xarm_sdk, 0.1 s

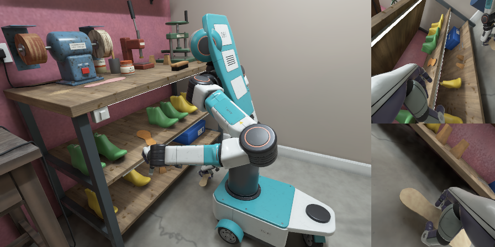R 314 -149 52, 1 2 -100, 97 23 2, 20, tips 17 20 106, 16 78 105, 7 32 70, -8 28 65, -16 31 57. L 304 377 511, 48 3 -88, -57 77 -28, 38, tips 15 -9 115, 15 -87 116, 6 -36 87, -9 -31 78, -18 -33 70. Camera -234 876 1021, 51 -76 -41, -84 -54 -6
right.set_servo_cartesian([314.2, -149.1, 51.6, 178.9, -1.0, 103.5])
right.set_gripper_position(179)
right.move_thumb(17.4, 20.5, 106.3)
right.move_index(16.2, 78.1, 105.4)
right.move_middle(6.6, 32.1, 70.4)
right.move_ring(-7.6, 28.4, 64.7)
right.move_little(-16.5, 30.7, 56.6)
left.set_servo_cartesian([303.7, 377.0, 511.2, -162.1, 23.0, -136.6])
left.set_gripper_position(346)
left.move_thumb(15.0, -8.5, 115.1)
left.move_index(15.2, -86.5, 116.2)
left.move_middle(6.0, -36.5, 86.8)
left.move_ring(-8.6, -31.5, 78.4)
left.move_little(-18.1, -32.5, 70.0)

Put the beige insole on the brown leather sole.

right.set_servo_cartesian([312.9, -149.0, 74.0, 176.1, -3.6, 110.4])
right.set_gripper_position(47)
right.move_thumb(17.6, 33.8, 101.8)
right.move_index(18.3, 64.1, 100.7)
right.move_middle(6.6, 32.0, 70.2)
right.move_ring(-7.8, 28.5, 63.1)
right.move_little(-16.5, 31.1, 58.0)
left.set_servo_cartesian([303.6, 377.0, 511.1, -162.1, 23.0, -136.6])
left.set_gripper_position(345)
left.move_thumb(15.0, -8.2, 115.3)
left.move_middle(5.7, -36.1, 87.0)
left.move_ring(-8.8, -31.0, 77.5)
left.move_little(-18.0, -32.9, 70.4)
